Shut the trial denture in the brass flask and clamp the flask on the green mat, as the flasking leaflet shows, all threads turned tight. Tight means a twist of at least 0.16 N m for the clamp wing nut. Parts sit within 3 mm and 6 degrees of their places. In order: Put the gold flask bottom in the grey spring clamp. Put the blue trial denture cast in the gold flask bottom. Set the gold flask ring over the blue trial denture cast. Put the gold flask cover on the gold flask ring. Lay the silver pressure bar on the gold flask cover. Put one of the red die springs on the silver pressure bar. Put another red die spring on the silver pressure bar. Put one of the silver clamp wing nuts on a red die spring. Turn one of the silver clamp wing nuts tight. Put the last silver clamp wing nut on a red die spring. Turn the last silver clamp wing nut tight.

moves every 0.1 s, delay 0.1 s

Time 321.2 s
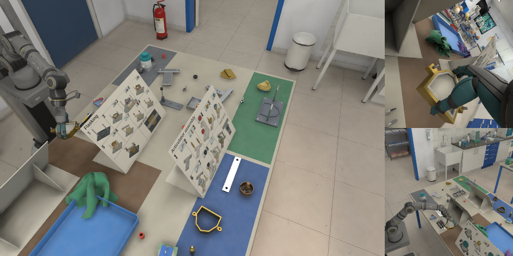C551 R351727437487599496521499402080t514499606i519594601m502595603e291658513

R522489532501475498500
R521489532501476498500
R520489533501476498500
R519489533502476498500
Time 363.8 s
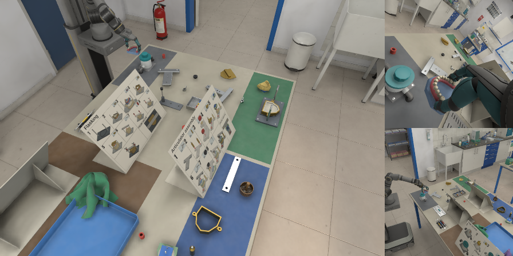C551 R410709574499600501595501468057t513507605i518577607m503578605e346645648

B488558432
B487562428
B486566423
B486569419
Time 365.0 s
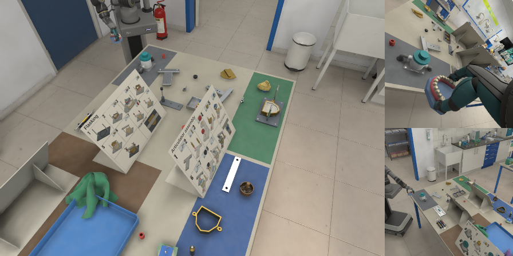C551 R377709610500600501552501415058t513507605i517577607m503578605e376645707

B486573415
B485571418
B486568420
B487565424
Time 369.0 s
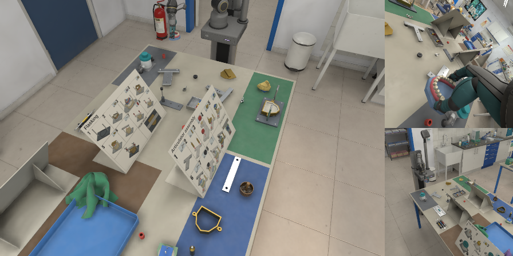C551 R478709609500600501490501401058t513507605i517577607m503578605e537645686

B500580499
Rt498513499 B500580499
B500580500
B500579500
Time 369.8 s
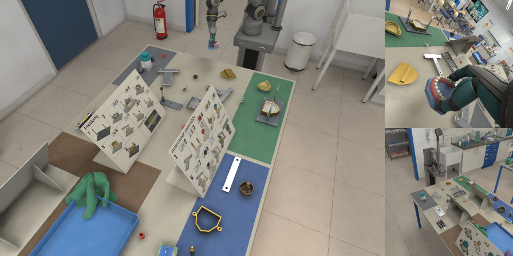C551 R537709584500600501489501401058t512507605i517577607m503578605e596645660

B500572499
B500570500
Rt500513499 B500568500
B500565500
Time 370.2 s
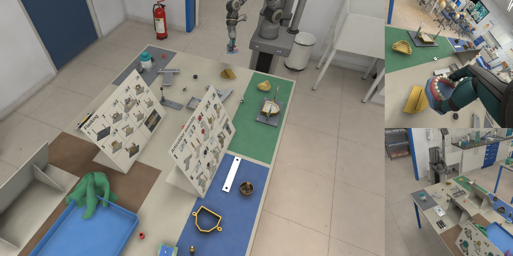C551 R564709572500600501489501401058t512507605i517577607m503578605e623645648

B500561500
B500558500
B500555499
B500551499
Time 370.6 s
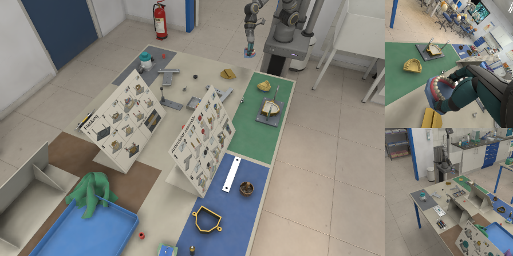C551 R587709562500600501489501401058t512507605i517577607m503578605e645645639

B500547500
B500543500
B500538500
B500534500
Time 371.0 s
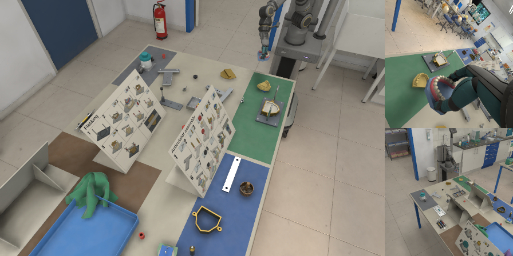C551 R604709554500600501489501401058t512507605i517577607m503578605e662645632

B500530500
B500525500
B500520500
B500516500
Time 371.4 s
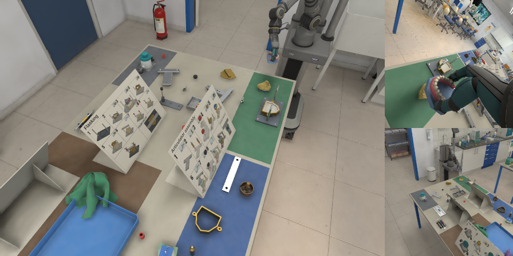C551 R615709550500600501489501401058t512507605i517577607m503578605e671645627

B500511500
B500506500
Rt501513499 B502504496
B505508487
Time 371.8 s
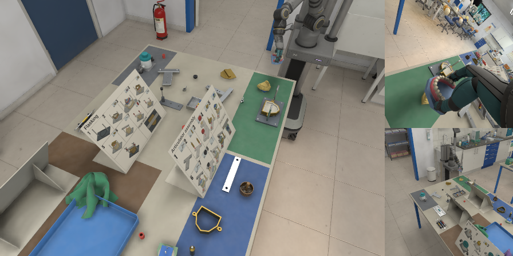C551 R618709548500600501489501401058t512507605i517577607m503578605e674645626

B510517472
B516526457
B522534444
B526540435
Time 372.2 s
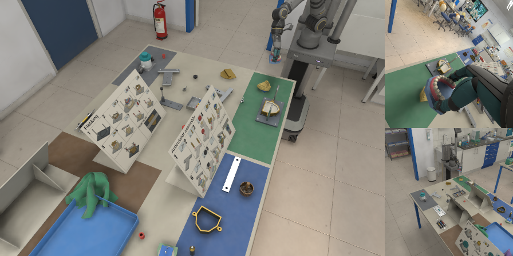C551 R614709549500600500480501402058t513507605i517577607m503578605e677645620

B528544427
B530546423
B531547423
B530545426
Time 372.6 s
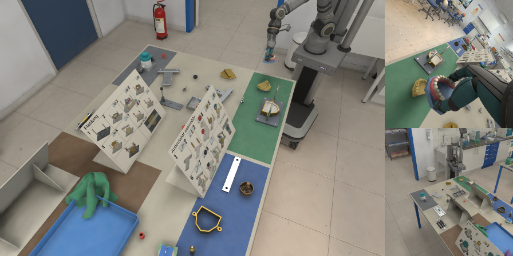C551 R605709551500600500460501408058t513507605i517577607m503578605e682645607

B527541431
B522536440
B517529453
B512521467
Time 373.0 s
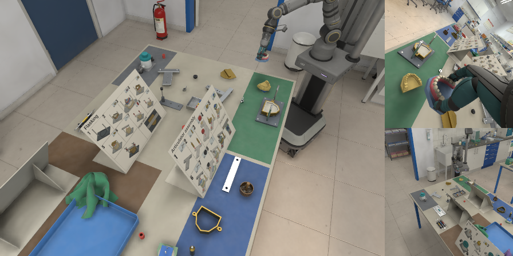C551 R598709555501600501444501417058t513507605i517577607m503578605e684645597

Rt498513499 B507511482
hold
hold
hold
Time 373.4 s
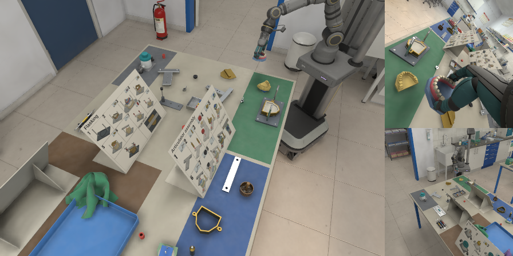C551 R596709556501600500440501420058t513507605i517577607m503578605e684645595

hold
hold
hold
R498500486500498500500
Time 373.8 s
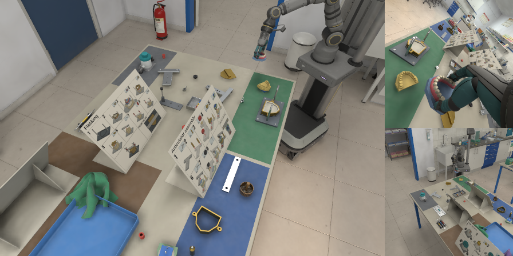C551 R596709556501600500440501420058t513507605i517577607m503578605e684645595

R497501470499497500500
R497502450498495499500
R498503439498494499500
R501502432498493499500
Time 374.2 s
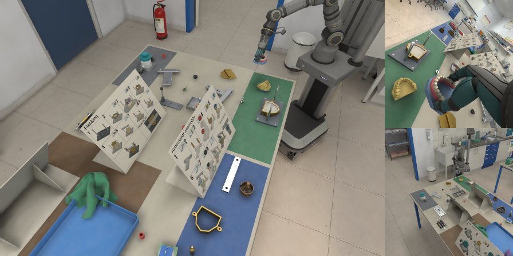C551 R595710544501600499444500417058t512507605i517577607m503578605e680648592

R504502429498493499500
R507502429498493499500
R510502429498493499500
R513502430498493499500
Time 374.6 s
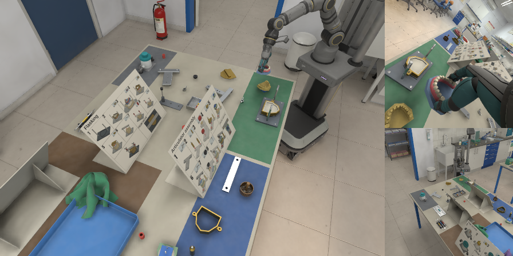C551 R597711521503600498450500413058t512507605i517577607m503578605e674653584

R516503430497493499500
R518506432497493499500
R520512435497493499500
R518526446
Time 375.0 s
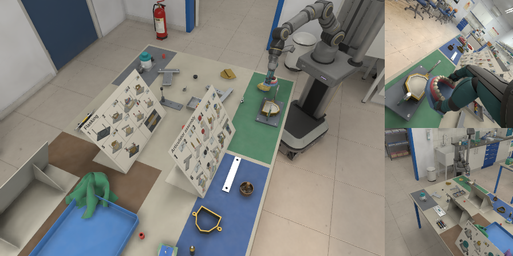C551 R603712499505600496457498410058t512507605i517577607m503578605e670659574

R515541459499496500500
R509551476499498500500
R504552489
R501545497t500513499i501500500
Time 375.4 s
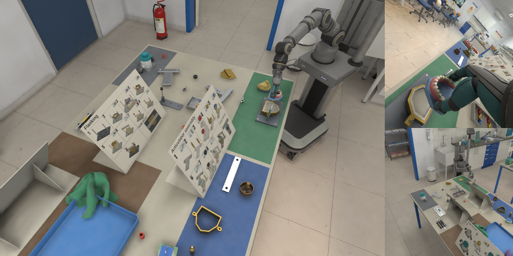C551 R606727488505600495460498408058t512507605i517577607m503578605e667665568

R500537500
R500530501
R500524501i500497500m500490499
R500516501
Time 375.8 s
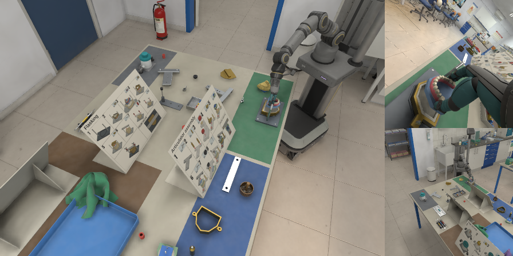C551 R606738488505600495460497408057t513507605i518577607m503578605e665668568

Ri499499500m500489499
hold
hold
hold
hold
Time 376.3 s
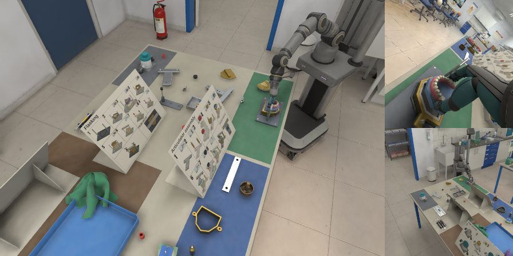C551 R606740488505600495460497408057t513507605i517577607m503578605e664669568

hold
R500499502
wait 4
R499502501
R499504501500499500500
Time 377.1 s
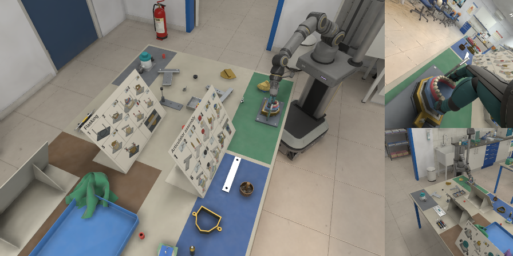C551 R606740488505600495460497408057t513507605i517577607m503578605e664669568

R499506501
R499506501
R499505501
R500504500
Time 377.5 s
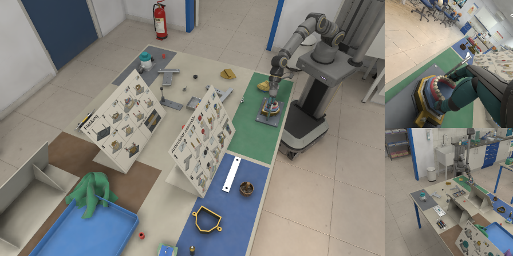C551 R606742489505600495461497408057t513507605i517576607m503578605e664670568

R500505500
R500505500
R500504501
R500503501
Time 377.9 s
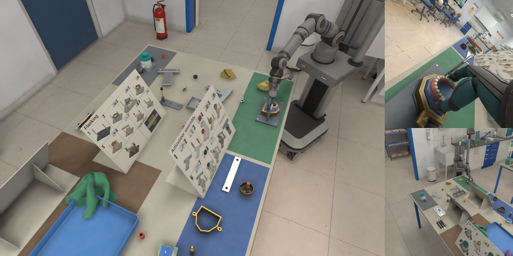C551 R606744488505600495461497408057t513507605i517576607m503578605e663670568

R500503501
R500504501
hold
R500502500
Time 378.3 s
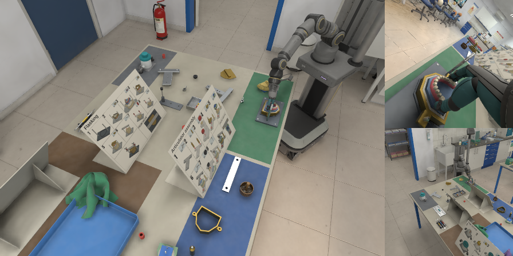C551 R606745489505600495461497408057t513507605i517576607m503578605e663671568

R500502500
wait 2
Rt499510499i500499500m501492500
Rt500503500m500497500
Rt500499500i500501500m500501500
Rt500499500i500502500m500502500
Rt500498500i500503500m500502500
Rt500497500i500503500m500502500
Rt500495500i500504499m500504500
Rt500495500m500502500
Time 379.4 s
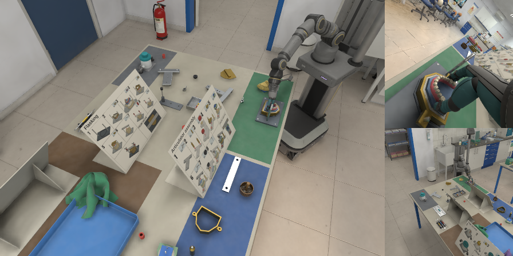C551 R606745488505600495461497408063t513505605i517580607m503581605e663671568

Rt500495500
Rt500495500i500502500
R500499501t500495500
R500489501
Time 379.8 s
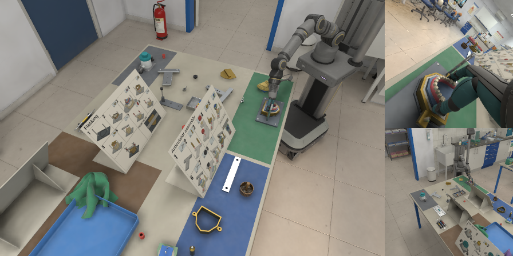C551 R606746489505600495461497408070t512499605i517581607m503583605e663671568

R500476501t501500500
R500460501499503500500t500499500i500502500
R500450501500507500500t500498500i500503499
R500454500500514500500m501500500
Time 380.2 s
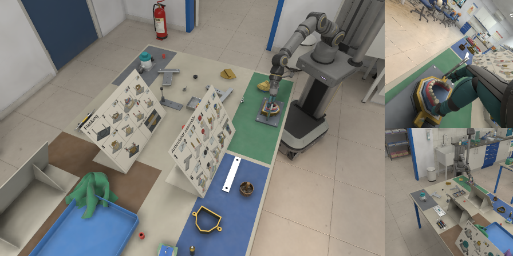C551 R606736489505600494459497409072t513497605i517582606m503583605e666667569

R501464500501519500500
R500476500501523500500
R500483501501524501500
R501485501501525501500
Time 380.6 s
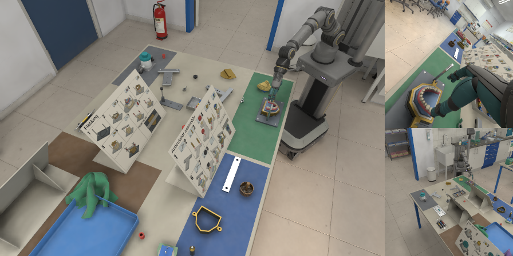C551 R606726489504600494439498420073t513496605i517581607m504583605e673660566

R502487501501525501500
R506487500501525501500
R511487499501525501500
R519488498501525500500
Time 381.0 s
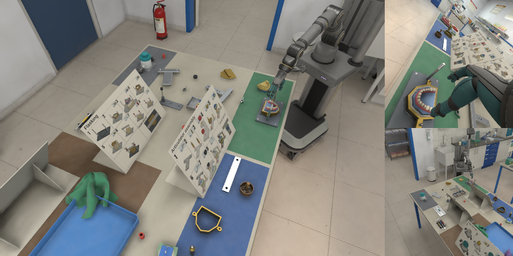C551 R608722489501600495420498440073t513496605i517581607m504583605e682657561

R525488498501525500500
R530489499501525500500
R532489499501525500500
R534489499502525500500
